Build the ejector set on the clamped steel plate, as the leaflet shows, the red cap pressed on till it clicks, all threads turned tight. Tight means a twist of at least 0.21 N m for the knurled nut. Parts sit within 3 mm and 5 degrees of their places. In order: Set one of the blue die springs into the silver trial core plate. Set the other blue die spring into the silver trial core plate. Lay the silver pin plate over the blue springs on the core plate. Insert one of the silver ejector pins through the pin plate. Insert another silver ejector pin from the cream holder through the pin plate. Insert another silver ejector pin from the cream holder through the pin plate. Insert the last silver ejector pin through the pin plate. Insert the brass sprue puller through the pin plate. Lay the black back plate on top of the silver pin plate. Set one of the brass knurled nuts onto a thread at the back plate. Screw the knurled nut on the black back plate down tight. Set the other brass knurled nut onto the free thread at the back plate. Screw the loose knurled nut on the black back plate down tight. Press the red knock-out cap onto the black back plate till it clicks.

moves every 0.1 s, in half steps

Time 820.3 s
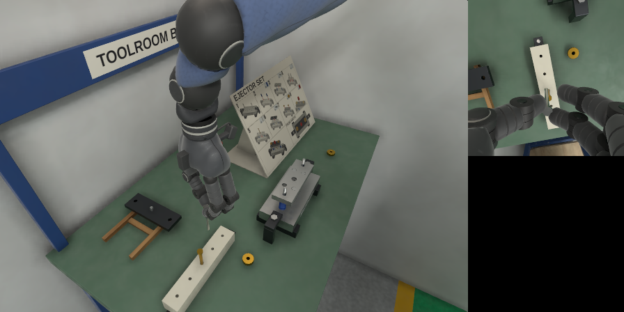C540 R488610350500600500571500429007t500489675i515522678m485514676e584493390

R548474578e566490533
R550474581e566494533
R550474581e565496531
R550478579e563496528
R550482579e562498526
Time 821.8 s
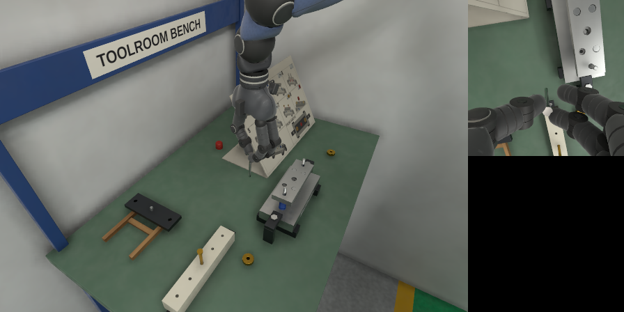C540 R510607388500600500571500429007t500489675i515522678m485514676e615493405

R511498498
R531498499
R556496498
R580494499498500498500
R586500501e574508518
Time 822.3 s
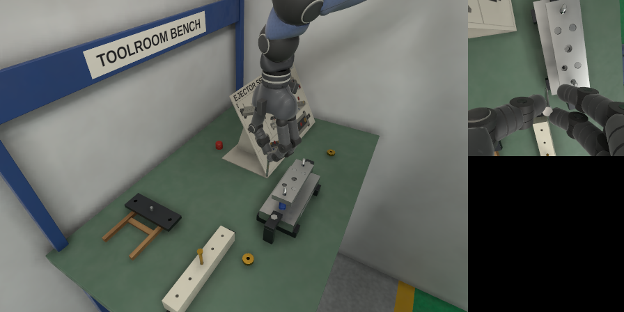C540 R525607388501600500571499429007t500489675i515522678m485514676e626494408

R576512500e564512516
R551520499
R525522497
R509522498
R503522497
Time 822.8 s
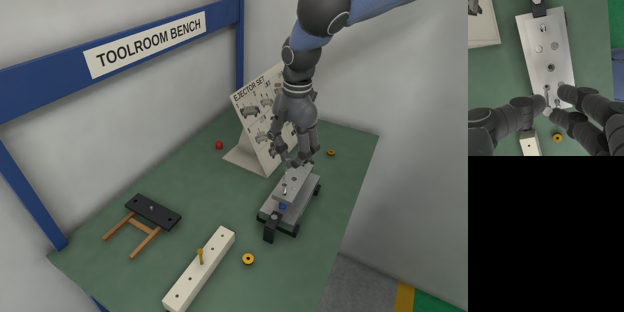C540 R534613389501600499571499429007t500489675i515522678m485514676e636497412

R503516497
R501506496
R501498496
hold
hold
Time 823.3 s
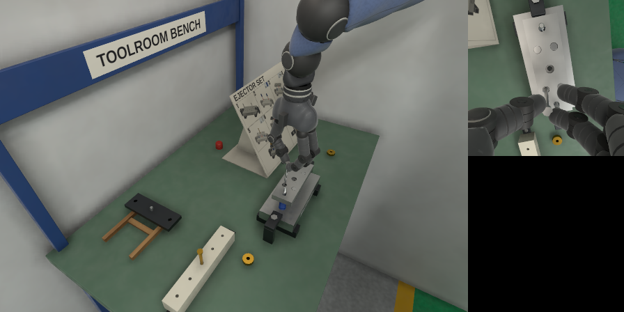C540 R535615389501600499571499429007t500489675i515522678m485514676e635499412

R498502498
R498506498
R501508496
R501506496
R501502496
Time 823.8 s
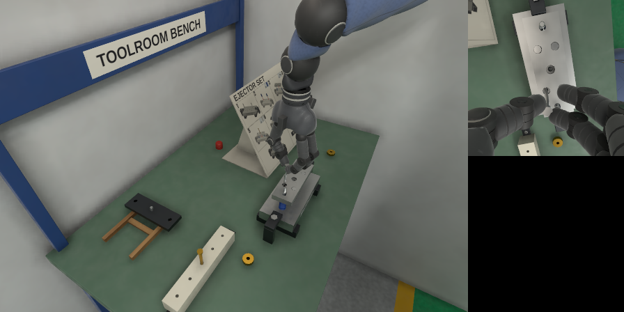C540 R534617389501600499571499429007t500489675i515522678m485514676e635500413

hold
hold
R501514496
R501532496e492516508
R500538498
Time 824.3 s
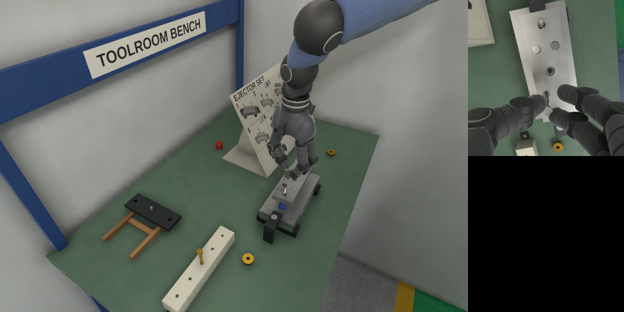C540 R534623389501600499571498429007t500489675i515522678m485514676e634501414

R500534498
R501528496
R501520496
R500512498
R500510498
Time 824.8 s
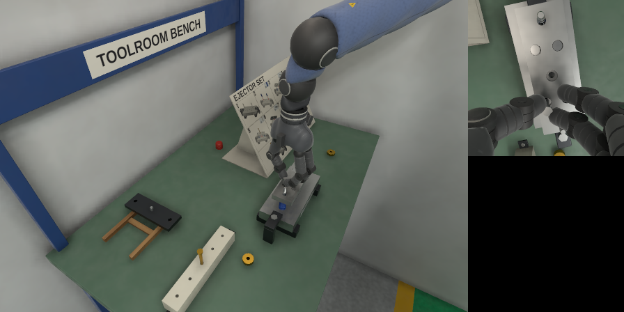C540 R534629389501600499571499429007t500489675i515522678m485514676e632505416

R501506496
hold
hold
hold
R498498498t500503499m500496499
Rt500501500m500499500
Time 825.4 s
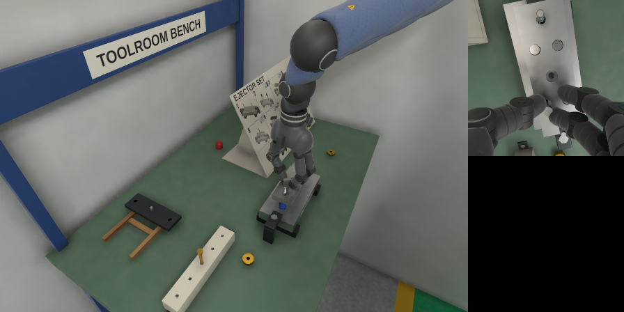C540 R534630389501600499571499429008t500489675i515522678m485514676e631506416

Rt500498500i500502500m500501500
R501492496t500497500i500503500m500503500
R501474496t500496500i500505500m500504500
R495454493i500502500e508478490
R474448472505500507500t500493500i500498500e495472485
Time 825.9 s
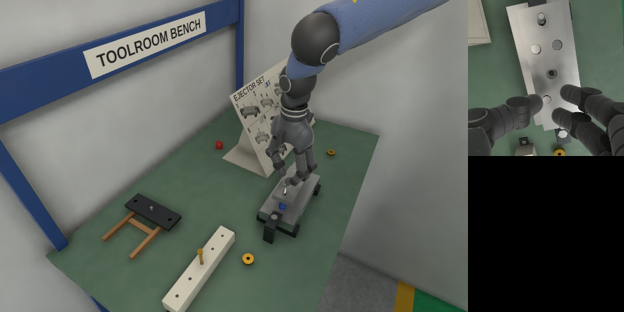C540 R534626388501600499571499429016t500484675i515526678m485519676e632503415

R449452446511500515500t500493501i500496500m500502501e475472482
R432472430519500527500t500494501m500502501e469482485
R425490424522500538500m500503501e470492489
R427500422518498539500t500498501m500502501e461500491
R425502422513498534500e446504492
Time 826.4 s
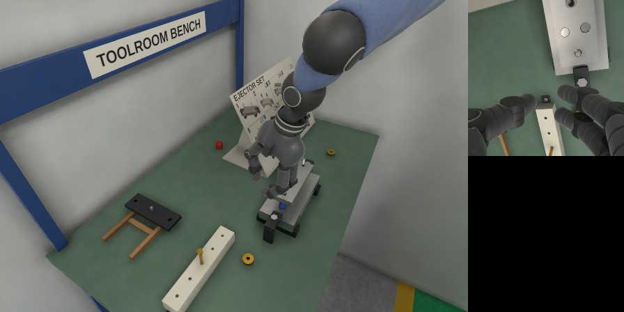C540 R515619371476596515567528432023t500477676i515523678m485522677e622497409

R421504421500500516500t500499500e424506483
R418504425491500496500e408504473
R414504426482498478500e386504458
R416508426479498465500e369508444
R420516427482500463500e365516435
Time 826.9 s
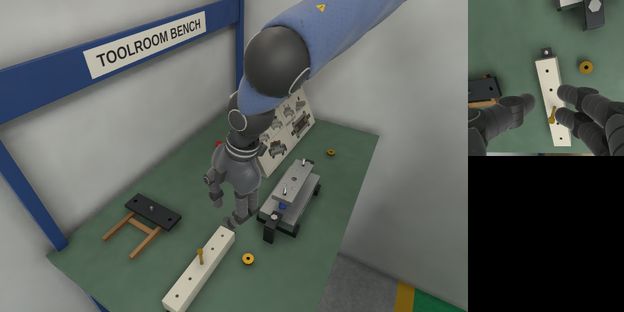C540 R495621353480598508569520430024t500476676i515522678m485522678e592497398

R428524435487500468500
R453530455494500482500
R475532474499500494500
R494520489500500500500
hold
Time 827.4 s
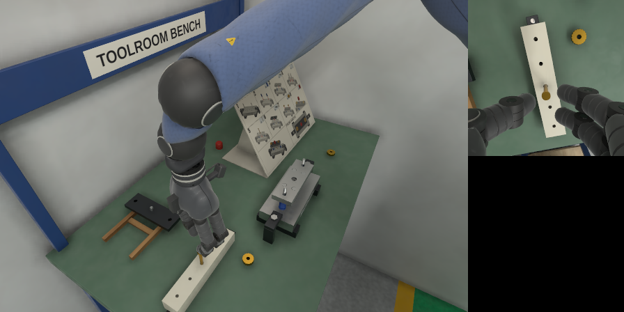C540 R481629340501600500571499429024t500476676i515522678m485522678e571502387

hold
hold
hold
hold
R500512498
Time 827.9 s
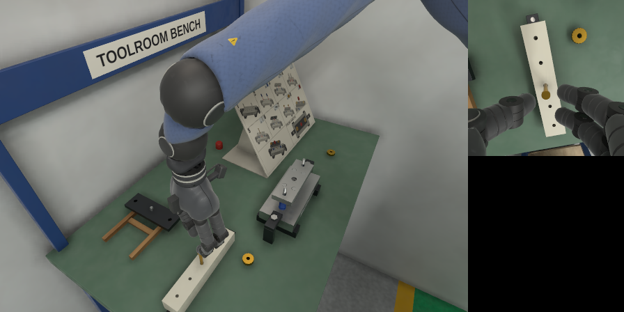C540 R481629340500600500571500429024t500476676i515522678m485522678e571503387

R502528498
R502540498
R500540498
R501532496
R501522496
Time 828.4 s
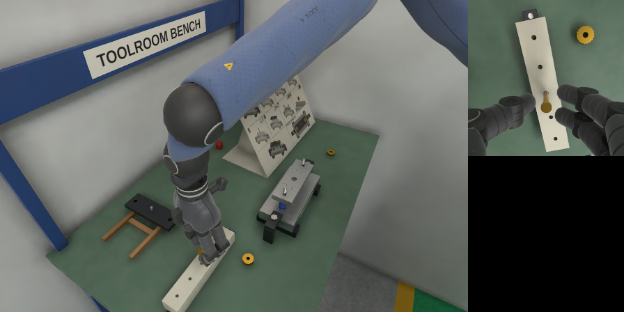C540 R482639340500600500571500429024t500476676i515522678m485522678e568509389

R501510496
hold
hold
Rt500503501m500497501
Rt500507499m500493498
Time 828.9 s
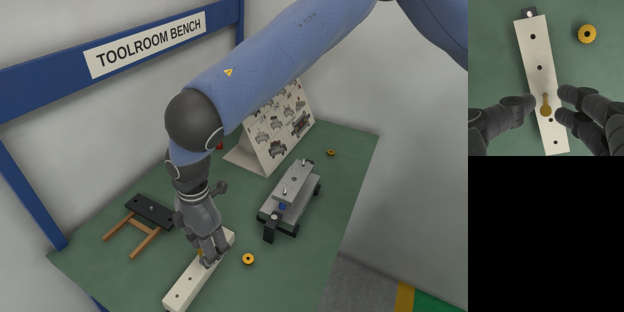C540 R482641340500600500571500429022t500478677i515522678m485521678e568510390

Rt500508499m500493498
Rt500508498m500493498
Rt500508498m500493498
Rt500508498m500493498
Rt500508497m500493497
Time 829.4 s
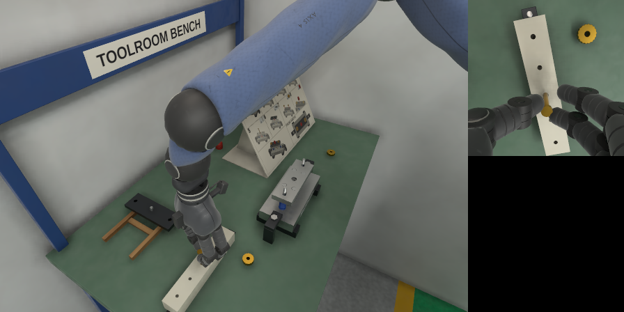C540 R482641340500600500571500429010t500487675i515522678m485515677e568510390

hold
hold
R500478498t500506498e503488495
R500460498e510476492
R501450496
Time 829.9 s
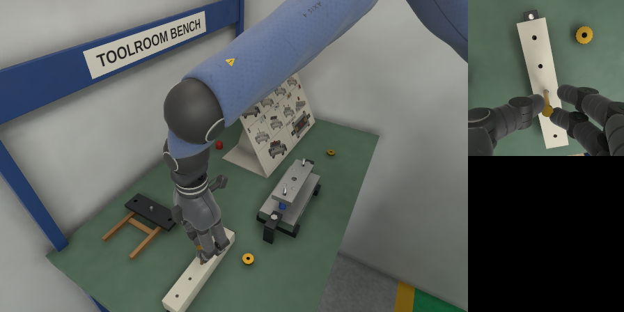C540 R482635340500600500571500429009t500487675i515522678m485515677e569507389

R502448498
R508442512
R521440527
R537444547e555468520
R547448566e570470528
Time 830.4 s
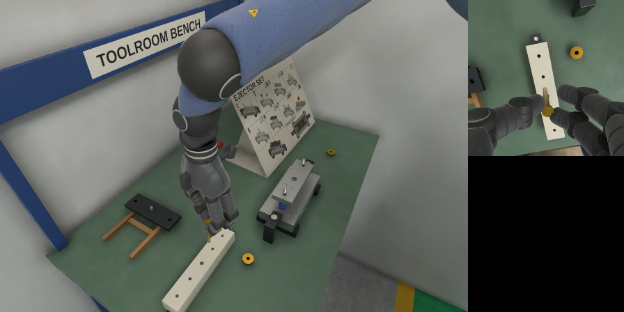C540 R488620349500600500571500429009t500488675i515522678m485515677e580498391

R553456573e575480533
R555462574e574488535
R555464576e573488531
R555466576e572490528
R555466576e572490526
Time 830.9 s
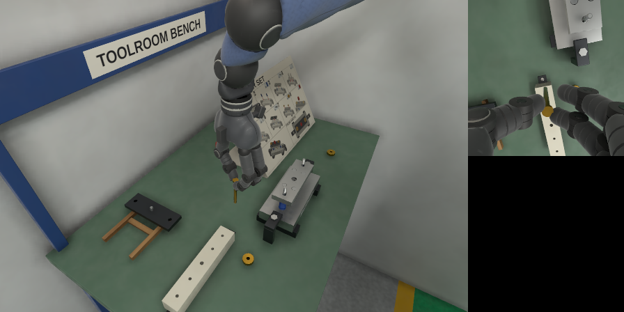C540 R503610370500600500571500429009t500488675i515522678m485515677e602493400

R557468576e571492524
R557468576e571494520
R557470576e568498517
R553478573e562502518
R550490568e553508518
